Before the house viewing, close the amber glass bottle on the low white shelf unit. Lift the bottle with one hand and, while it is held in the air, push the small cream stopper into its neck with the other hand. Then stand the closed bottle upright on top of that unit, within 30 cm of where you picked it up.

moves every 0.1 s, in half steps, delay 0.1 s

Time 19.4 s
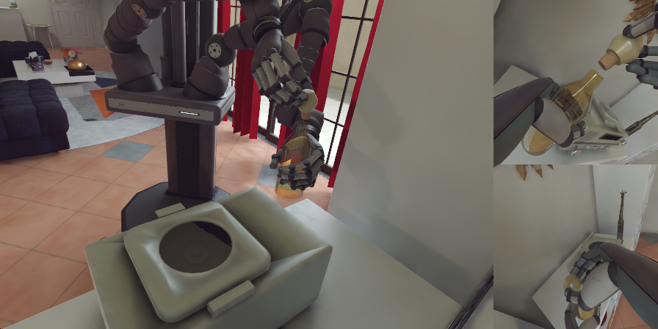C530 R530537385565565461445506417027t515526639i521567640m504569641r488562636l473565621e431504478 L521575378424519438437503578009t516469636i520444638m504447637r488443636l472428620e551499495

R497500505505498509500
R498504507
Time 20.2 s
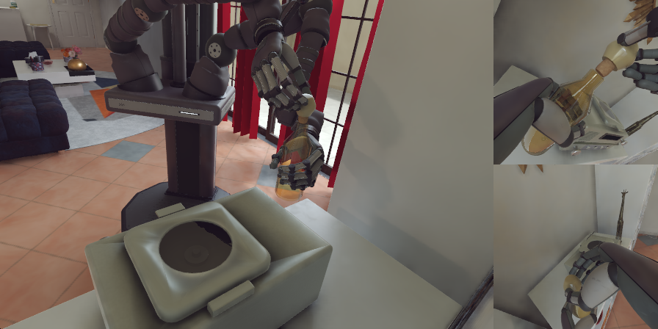C530 R530539385563569464445505416027t514526639i522566641m505569641r488562636l473565621e432505478 L521575378424519438437503578009t516469636i520444638m504447637r488443636l472428620e551499495

R497502503489500506500
R502502509482500512500
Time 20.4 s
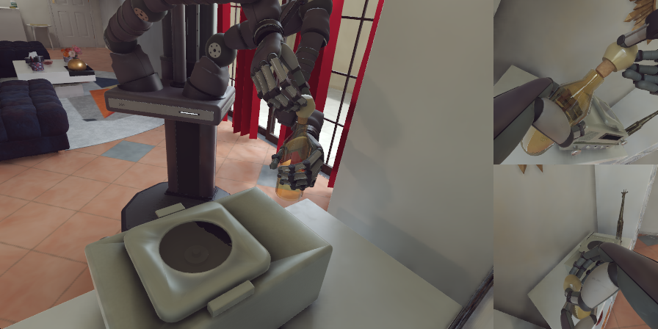C530 R529540385562569463445504416027t515526639i522566641m505569641r488562636l473565621e432505478 L521575378424519438437503578009t515469636i520444638m504447637r488443636l472429620e551499495

R505502516476500515500 Ll500504499
R509506521473500517500
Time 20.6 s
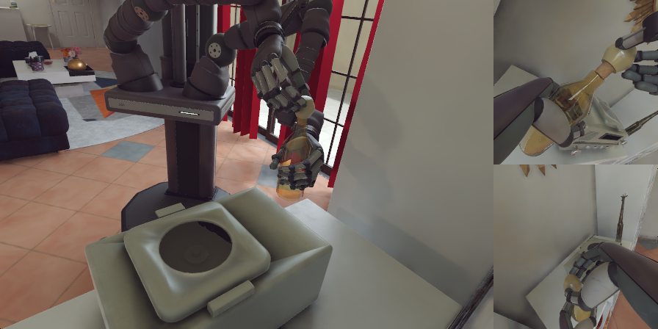C530 R529540385561569460445499416027t515526639i522566641m505569641r488562636l473565621e432505478 L521575378424519438437503578009t515469636i520444638m504447637r488443636l472430620e551499495

R508510519474500516500
R505510516482502512500
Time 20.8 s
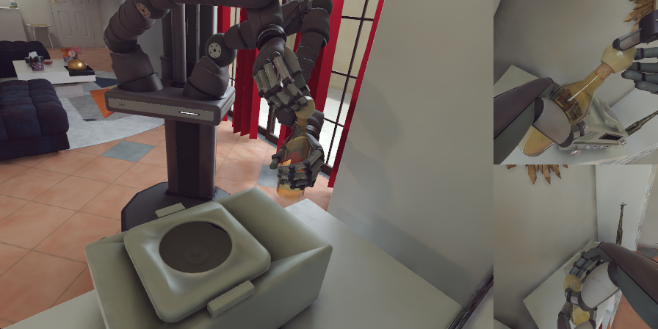C530 R530541386556568453446487417027t515526639i522566641m505569641r488562636l473565621e435503481 L521575378424519438437503578009t515469636i520444638m504447637r488443636l472431620e551499495

R503510510489502506500t505531488
R501506507495500504500
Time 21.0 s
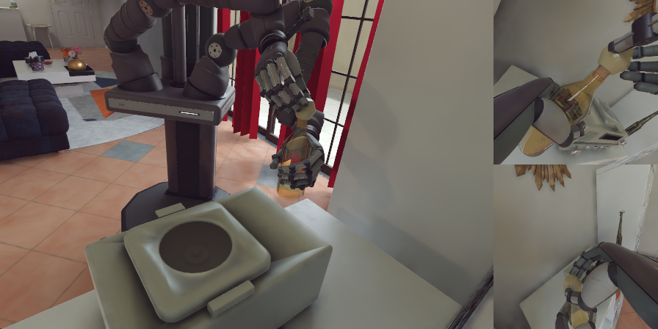C530 R531542387554568450446482418027t515526639i522566641m505569641r488562636l473565621e435502482 L521575378424519438437503578009t515469636i520444638m504447637r488443636l472431620e551499495

R499504506
hold
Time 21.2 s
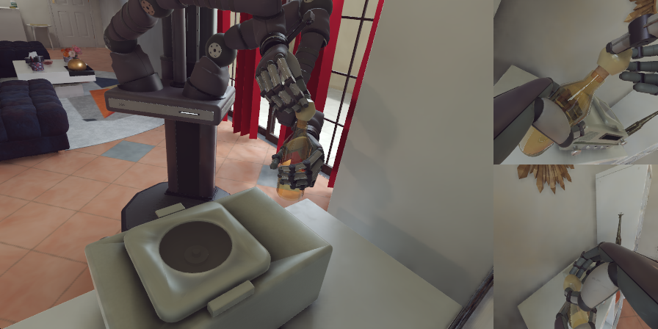C530 R531542387553567448446480418027t516526639i522567641m505569641r488562636l473565621e436503482 L521575378424519438437503578009t515469636i520444638m504446637r488443636l472431620e551499495

hold
hold
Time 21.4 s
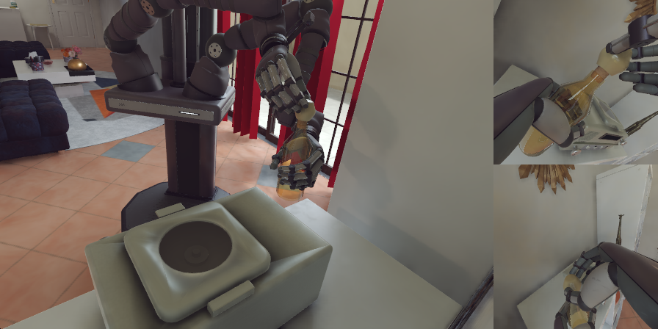C530 R531543387553568448447479418027t516526639i522567641m505569641r488562636l473565621e436502482 L521575378424519438437503578009t515469636i520444638m504446637r488443636l472431620e552500495

R500508503
R498520504498500501500
R499532506496500501500 Lt504480495i500512496l500503500
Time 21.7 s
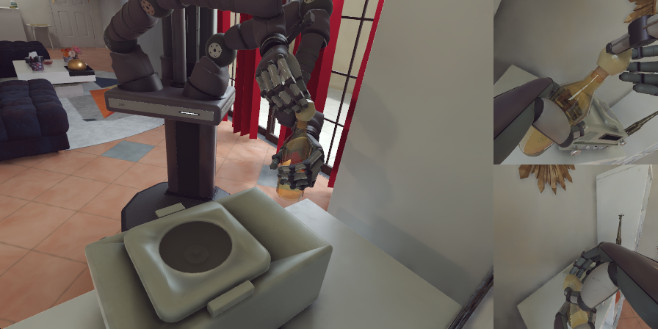C530 R531543387553568448447479418027t516526639i522567641m505569641r488562636l473565621e436502482 L521575378424519438437503578009t515469636i520444638m504447637r488443636l472431620e552500495

R501540507496500501500
R502546506495500504500t501530489m500486494
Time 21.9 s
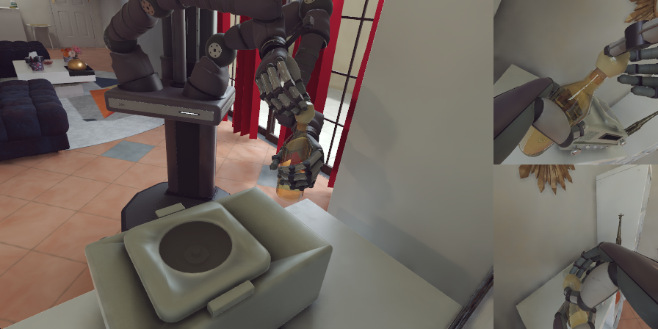C530 R531545387552567447447477419027t518527639i522568641m505569641r488562636l473565621e436503483 L521575378424518438437502578009t515469636i521445637m504446637r488443636l472431620e552500495

R502548506497500505500
R502550506497500505500i498478493 Lt503476492l501501500
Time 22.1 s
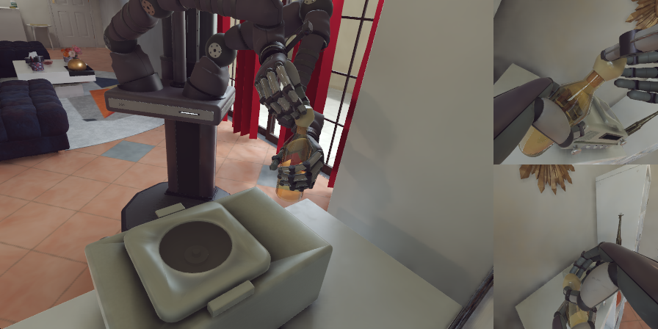C530 R531547387552566446447475419027t519527638i522569641m505569640r488562636l473565621e437503483 L521576379423518438438501578009t514470636i521445637m504447637r488443636l472431620e552501495

R501546507498500504500t499530489i498479493m500488497
R499542506
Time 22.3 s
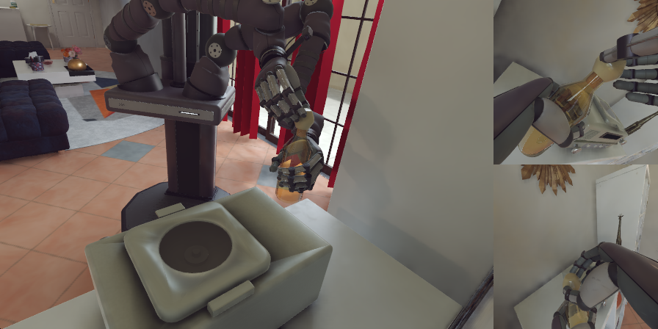C530 R531548388551565444447473420027t520528638i522569641m505570640r488562636l473565621e438503483 L522577379423517439438500578008t512469636i521445637m504447637r488443636l472430620e553502495

hold
hold
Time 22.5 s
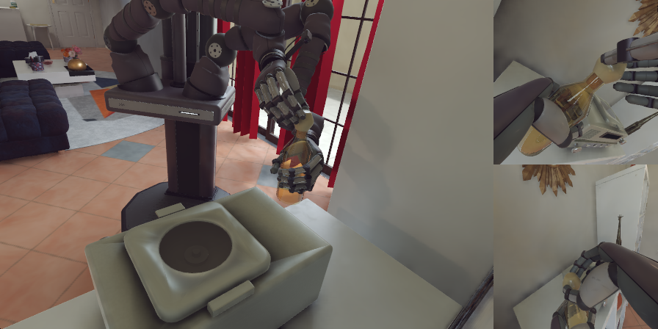C530 R531549388551565443447472420027t521529638i522571641m505571641r488562636l473565621e438503483 L522577379423516439438500578007t511468635i521445637m504447637r488443636l472430620e553502495

hold
R503518503507500502500
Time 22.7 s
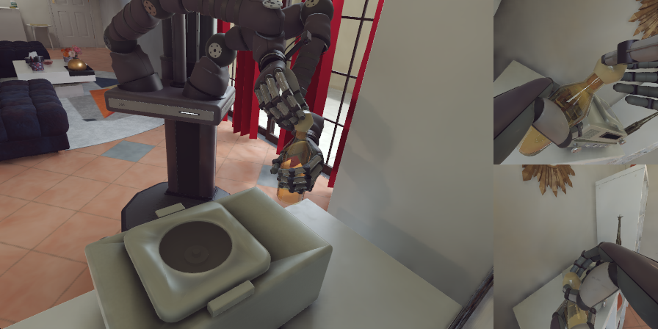C530 R531549388551565443447472420026t521529638i522571641m505571641r488562636l473565621e438503483 L522577379423516439438499578007t511468635i521445637m504447637r488443636l472430620e553502495

R501502502508500501500
R500484500509500498500 L494476499
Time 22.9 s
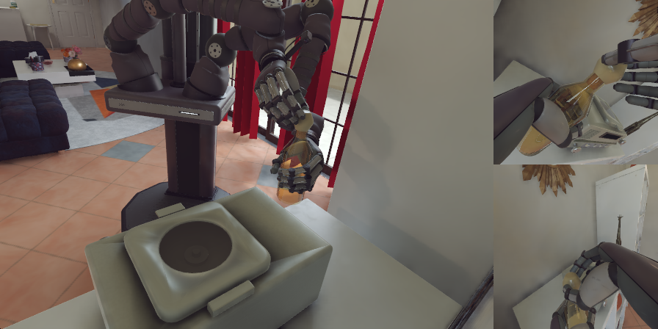C530 R531549388551565444447472420026t521529638i522571641m505571641r488562636l473565621e438503483 L522577379423516439438500578007t511468635i521445637m504447637r488443636l472430620e553502495

R500474500510500497500
R498474501
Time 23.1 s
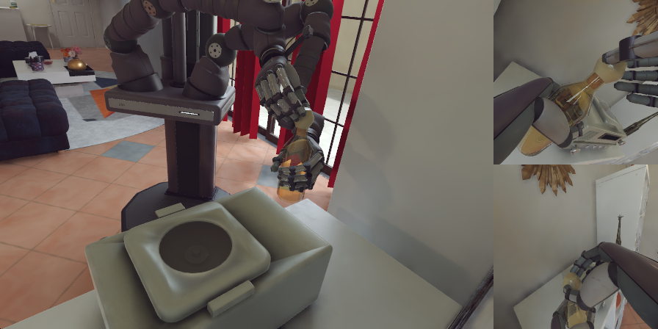C530 R531547388551566445447474419026t520529638i521571641m505571641r488562636l473565621e437503483 L521576378423516438438501578007t513468636i521445637m504447637r488443636l473431620e553502495

R500478503506500498500
R500486503t502529489
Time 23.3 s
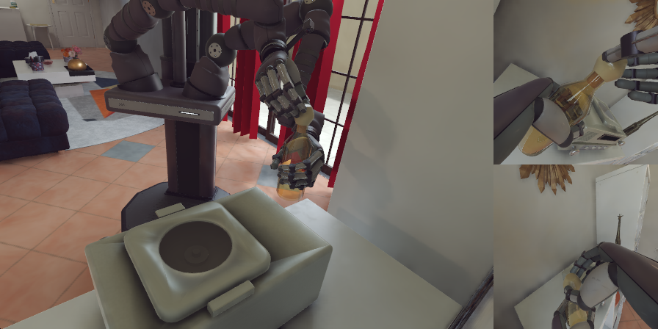C530 R531545388551567447446477419026t518529638i521570641m504570641r488562636l473565621e437503483 L521574378423517438438502578007t514468636i521445637m504446637r488443636l473430620e552500495

hold
hold
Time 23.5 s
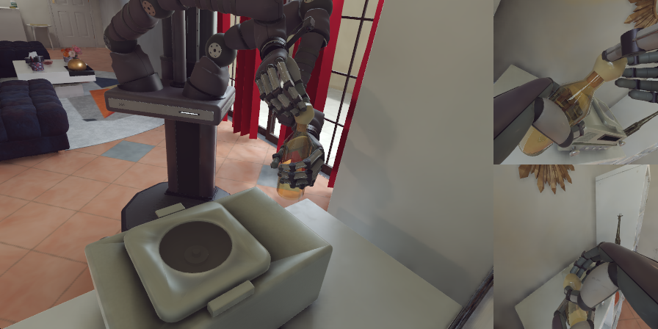C530 R531544388551568447446478419026t517529638i521569641m504570641r488562636l473565621e437503483 L521574378424518438437502578007t515468636i521445637m504446637r488443636l473430620e552499495

Rt502523492i499484495m500490497 Lt501478493
R499492506t501508498i500494499m500497499
R498490507t500499500i500501500m500501500r500501500l500501500
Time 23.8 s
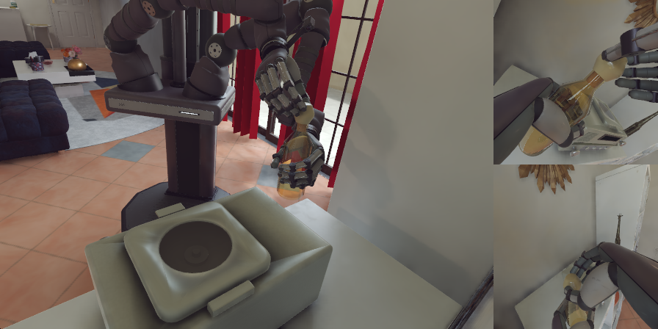C530 R531544388551568447446478419026t517528638i521569641m504570641r488562636l473565621e437503483 L521574378424518438437502578007t515468636i521445637m504446637r488443636l473430620e551499495

R495486509t500497500i500503500m500503500r500504500l500504500 L498502501500498497500
R485476517t500495500i500505500m500505500r500506500l500506500 L508506494500492497500
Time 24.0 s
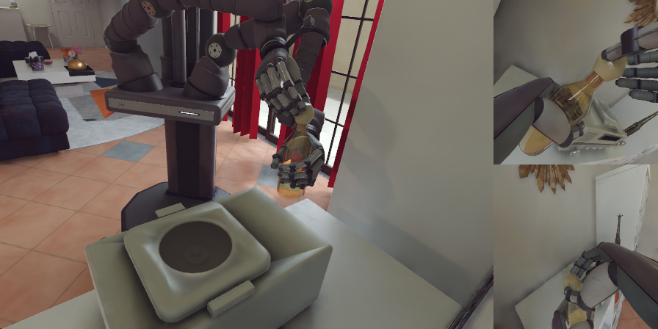C530 R531544388551568447446478419029t517527638i521571641m504572641r488563636l473565621e436502483 L521574378424519438437502578007t513468636i521445637m504447637r488443636l473430620e551499495

R477466529t499479501i500514499m500513499r500512500l500516500 L519510482500482497500
R469450551t498480501i500509500r500513500l500513500 L530516470500472497500
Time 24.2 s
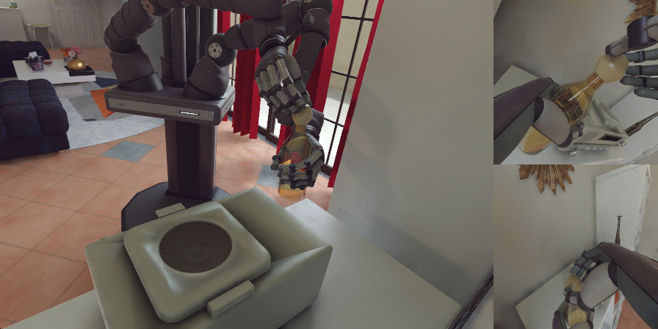C530 R530542389552567447446478419037t517523639i521575641m504576641r488568636l473570621e434498483 L522575377425519436435502576007t512468635i521445637m504446637r488443636l473430620e551500494

R470442574i500502500m500503500r500510500l500509500 L537522463502464499500
R482444595t499495500m500496500 L543526458502460499500
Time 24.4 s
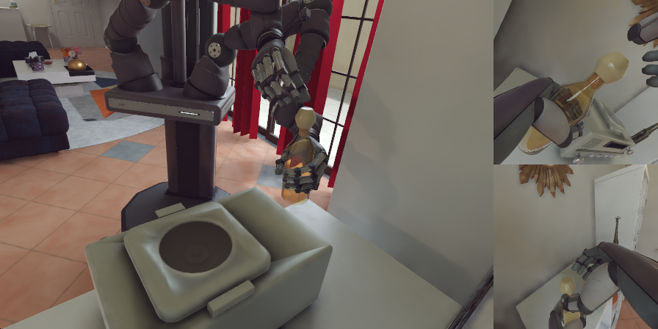C530 R528539392552567447446478419058t516510639i521582641m504584641r488576636l473580621e432495484 L524576375429519432431503572007t512468635i521445637m504446637r488443636l473430620e551500493

R496454606 L543530458504458499500
R508462612 L540538460503460497500
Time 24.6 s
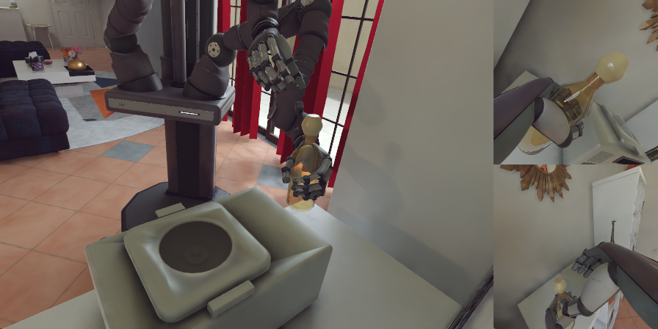C530 R526534399552567447446478419061t515505639i521580641m504582641r488580636l472582621e428488487 L529579371438519424423502564007t512468635i521445637m504446637r488443636l473430620e550502489

R513466611 L533548465502462499500
R512472591 L525554474502474499500
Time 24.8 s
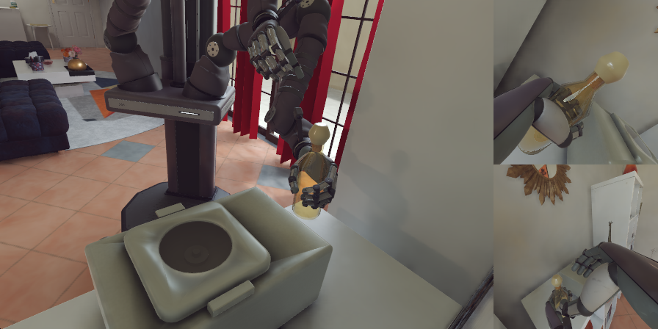C530 R527531409552567447446478419060t515505639i521580641m504580641r488580636l472582621e427483490 L533582367447520417416502554007t512468635i521445637m504446637r488443636l473430620e548504485

R509480568 L516554485
R505488537 L509544492l501502500
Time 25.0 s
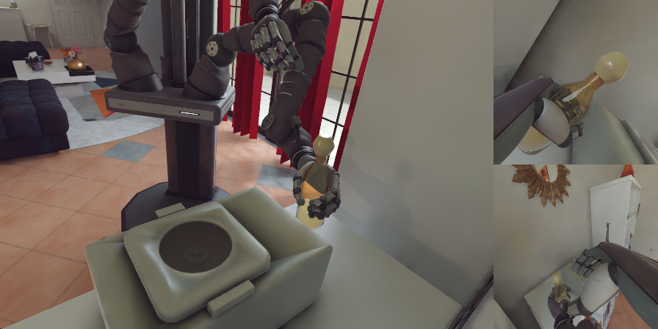C530 R528528419552567447446478419060t515505639i521580641m504580641r488580636l472582621e427479495 L536588363456520412411502545007t512468635i521445637m504446637r488443636l473430620e548511479

L502532499
R498498507 L500518500
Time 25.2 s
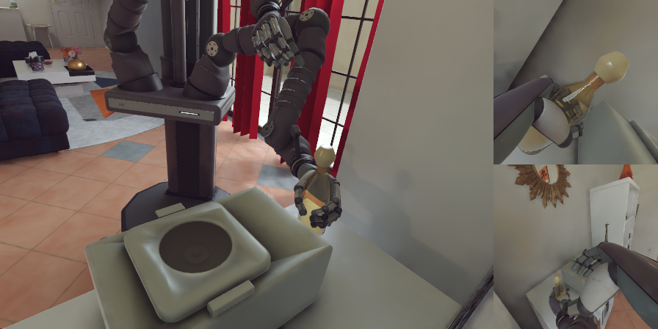C530 R529527422552567447446478419060t515505639i521580641m504580641r488580636l472582621e427479496 L537592362457520412410502544007t512468635i521445637m504446637r488443636l473429620e548514478

L498508501
L497508503
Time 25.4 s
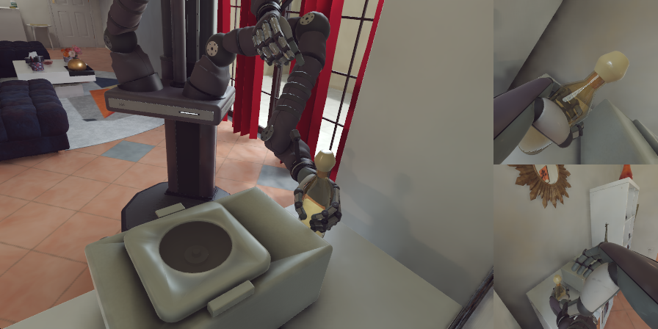C530 R529527422552567447446478419060t515505639i521580641m504580641r488580636l472582621e427479496 L537593362457520412410503544007t513468635i521445637m504447637r488443636l473430620e548514478

hold
hold
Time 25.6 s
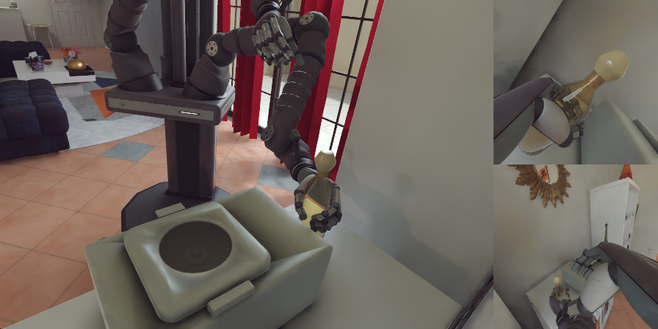C530 R529527422552567447446478419060t515505639i521580641m504580641r488580636l472582621e427479496 L538593362457521412410503544007t514468636i521445637m504446637r488443636l473430620e548514478

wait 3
R499498498
hold
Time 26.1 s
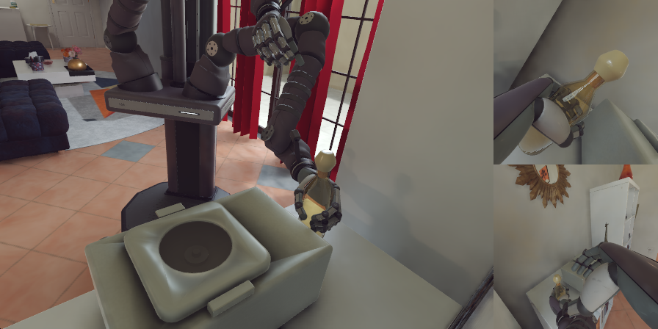C530 R529527422552567447446478419060t515505639i521580641m504580641r488580636l472582621e427479496 L538593362457521412410503544007t514468636i521445637m504447637r488443636l473430620e548514478

hold
hold
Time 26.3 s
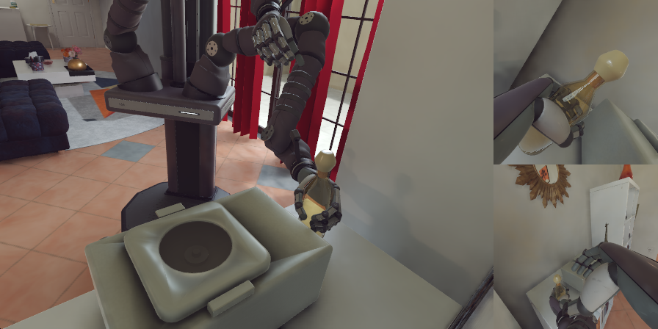C530 R529527422552567447446478419060t515505639i521580641m504580641r488580636l472582621e427479496 L537593362457521412410503544007t514468636i521445637m504446637r488443636l473430620e548514478

Lt501479494
hold
L498508504498500504500t500484496i499509498l501501500
Lt500494499i500503499l500501500
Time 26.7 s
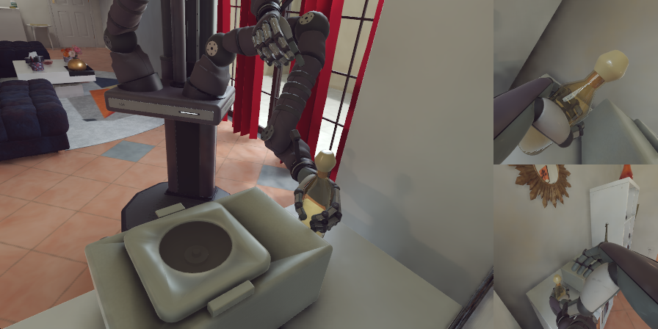C530 R529527422552567447446478419060t515505639i521580641m504580641r488580636l472582621e427479495 L537593362457521412410503544008t514468636i521445637m504447637r488443636l473430620e548514478

L498506507t500501500i500499500m500499500r500499500l500499500
L498504507t500502500i500497500m500496500r500496500l500497500
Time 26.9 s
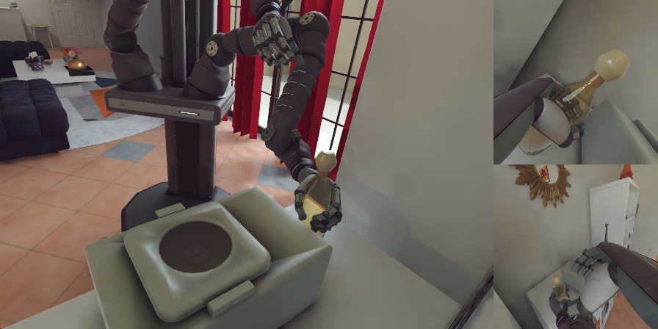C530 R529527422552567447446478419060t515505639i521580641m504580641r488580636l472582621e427479496 L538594362457520412410502544011t514471636i522443637m504446637r488443636l473429620e548514478

L498502510t500503500i500496500m500494500r500494500l500495500
R498496504 L502498519t500519502i500481502m500483502r500486500l500488500
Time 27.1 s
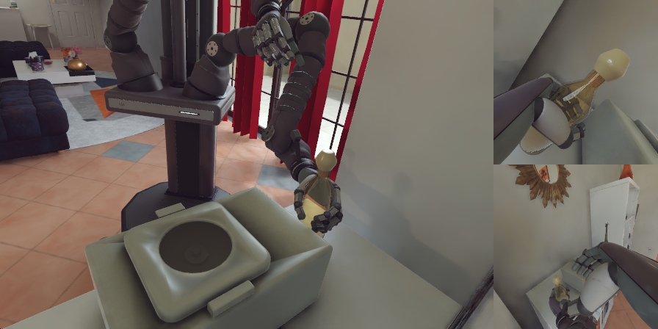C530 R529527422552567447446478419060t515505639i521580641m504580641r488580636l472582621e427479496 L538594363457520412410502544017t514473636i522440638m504443637r488439636l473426621e548514478

L508492529t501535502i500467502m500475503r499473500l500478502
L519484549t501533502i499463501m500472503r500476501l499477500
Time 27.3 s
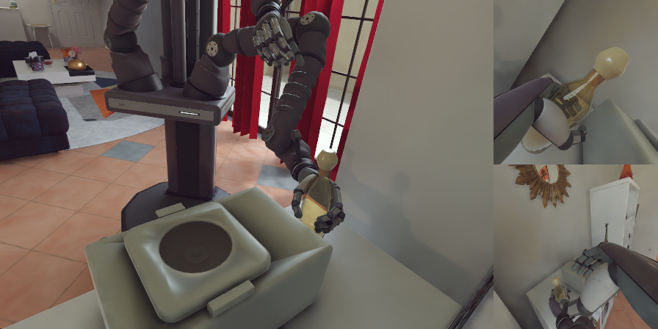C530 R529527422552567447446478419060t515505639i521580641m504580641r488580636l472582621e427479496 L538594364457520412410501544053t514492639i522421640m504427639r488425636l473413622e549513480

L529478567t501517500i499482500m500481501r500485500l499489499
R497498503 L535474585t500504500i499499500m500490500r500492499l500500499
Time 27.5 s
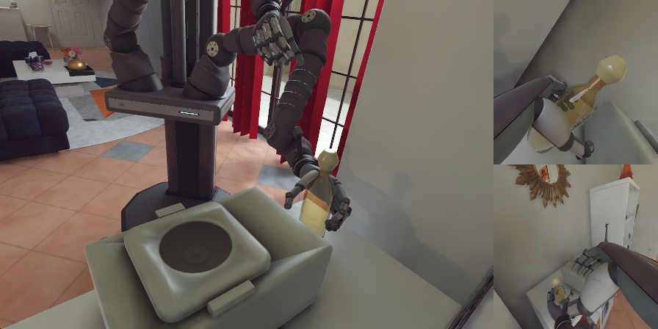C530 R529527422552567447446478419060t515505639i521580641m504580641r488580636l472582621e427479496 L540593368457520412410501544085t515508639i521403640m504414641r488413637l473402622e550512481

L534468593i500506500
L522456593
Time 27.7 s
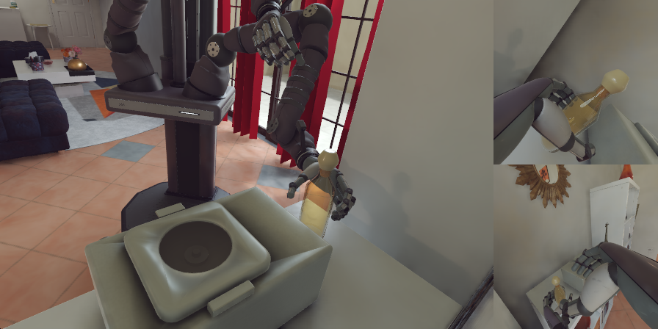C530 R529527422552567447446478419060t515505639i521580641m504580641r488580636l472582621e427479496 L543591375457520412410501544087t515509639i521405640m504408640r487408636l473404621e551508486

L502444591
L485434587
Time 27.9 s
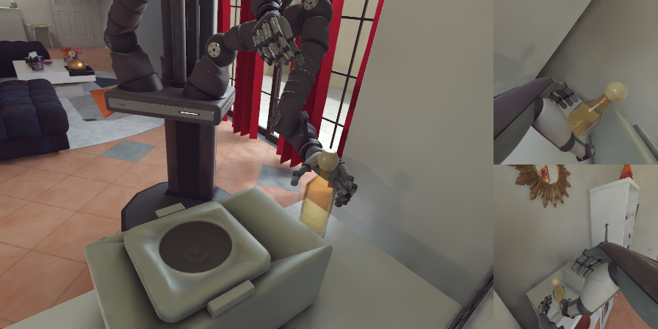C530 R529527422552567447446478419060t515505639i521580641m504580641r488580636l472582621e427479496 L545586385457520412410501544086t515509639i521407640m504408640r487407636l473404621e551500493

L479432582
L479442566
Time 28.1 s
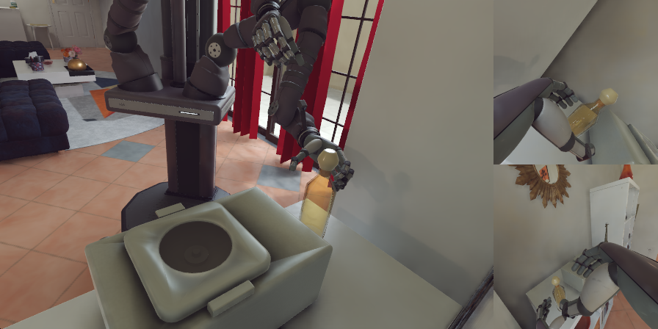C530 R529527422552567447446478419060t515505639i521580641m504580641r488580636l472582621e427479496 L544581391457520412410501544086t515509639i521407640m504408640r487407636l473404621e550496496

L484456547
L490474526
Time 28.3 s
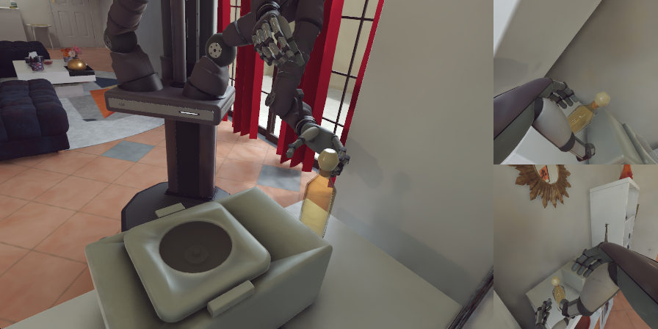C530 R528527422552567447446478419060t515505639i521580641m504580641r488580636l472582621e427479496 L542576396457520412410501544086t515509639i521407640m504408640r487407636l473404621e547489500

hold
hold
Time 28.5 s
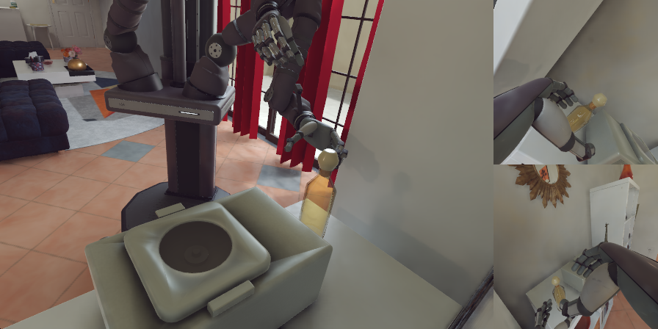C530 R529527422552567447446478419060t515505639i521580641m504580641r488580636l472582621e427479496 L542574398457520412410501544086t515509639i521407640m504408640r487407636l473404621e545486501

L500498503
hold
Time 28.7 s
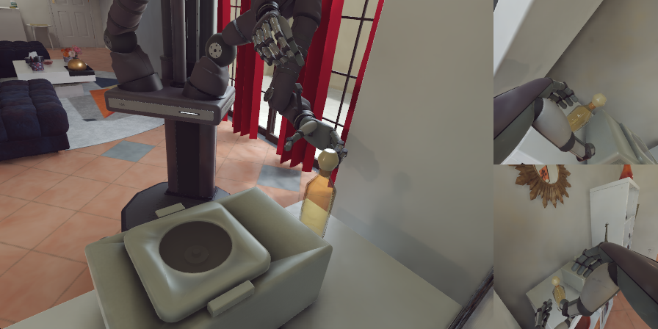C530 R529527422552567447446478419060t515505639i521580641m504580641r488580636l472582621e427479496 L542574398457520412410501544086t515509639i521407640m504408640r487407636l473404621e545486502

hold
hold
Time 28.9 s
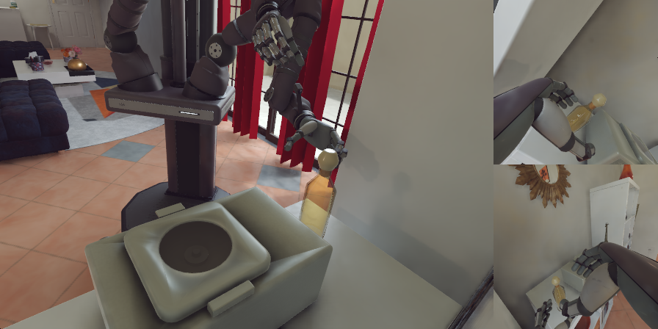C530 R529527422552567447446478419060t515505639i521580641m504580641r488580636l472582621e427479496 L542574399457520412410501544086t515509639i521407640m504408640r487407636l473404621e545486502

hold
hold
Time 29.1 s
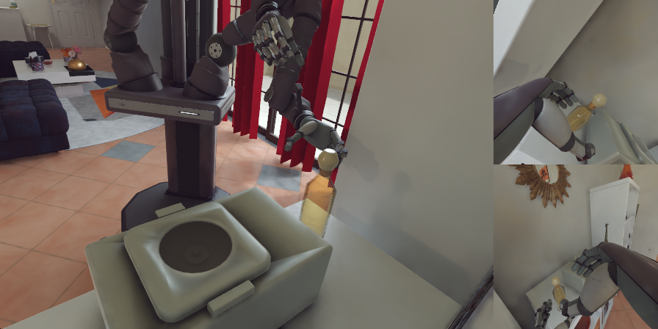C530 R529527422552567447446478419060t515505639i521580641m504580641r488580636l472582621e427479496 L542574399457520412410501544086t515509639i521407640m504408640r487407636l473404621e545486502

hold
hold
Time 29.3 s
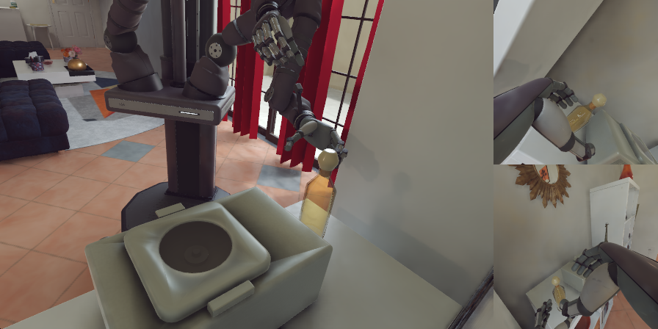C530 R529527422552567447446478419060t515505639i521580641m504580641r488580636l472582621e427479496 L542574399457520412410501544086t515509639i521407640m504408640r487407636l473404621e545486502

done
